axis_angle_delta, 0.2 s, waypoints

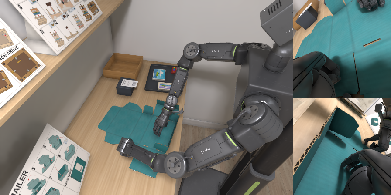R 425 -14 814, 1 1 -100, 24 97 2, 74, tips 13 -4 105, 18 83 105, 3 83 105, -11 83 102, -23 82 89. L 550 180 796, -3 6 -100, -43 90 7, 10, tips 12 -12 90, 17 -32 56, 5 -37 63, -8 -34 56, -18 -33 50. Base. Camera 252 688 1763, 27 -68 -69, -93 -38 1

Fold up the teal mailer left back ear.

right position: -0.1 -0.1 -1.0; rotation: -0.73 0.68 -0.12 1.1; gripper: 7.9; thumb: 0.1 -0.1 0.0; index: 0.0 -0.1 -0.1; middle: -0.1 0.9 0.1; ring: 0.0 0.0 0.0; little: 0.0 0.2 -0.1
left position: 0.1 -0.5 0.0; rotation: -0.91 -0.40 0.00 6.0; gripper: 1.0; thumb: 0.0 0.1 0.0; index: 0.1 -0.3 -0.2; middle: 0.0 0.0 0.0; ring: 0.0 0.0 0.0; little: 0.0 0.0 0.0
base: 0.0 0.0 0.0
